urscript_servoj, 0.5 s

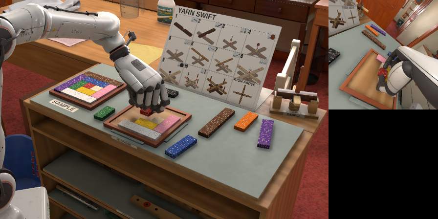R joints -44 9 100 -68 92 78, 533 260 909, 2 -3 -100, 65 -76 4, 16, tips 25 40 155, 25 90 157, 9 64 89, -15 61 80, -32 60 72. Torso joints 332. Base. Camera 287 -770 1563, 24 82 -52, 96 -27 1
servoj([-0.7696, 0.1540, 1.7512, -1.1782, 1.6019, 1.3580])
rq_move(226)
set_thumb([0.025, 0.040, 0.155])
set_index([0.025, 0.090, 0.157])
set_middle([0.009, 0.064, 0.089])
set_ring([-0.015, 0.061, 0.080])
set_little([-0.032, 0.060, 0.072])
set_torso([0.332])
set_base([0.000, 0.000, 0.0000])

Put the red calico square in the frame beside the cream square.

servoj([-0.7886, 0.1466, 1.7975, -1.2160, 1.5689, 1.4402])
rq_move(255)
set_thumb([0.025, 0.048, 0.151])
set_index([0.026, 0.083, 0.154])
set_middle([0.009, 0.063, 0.090])
set_little([-0.031, 0.060, 0.072])
set_base([0.000, 0.000, 0.0001])
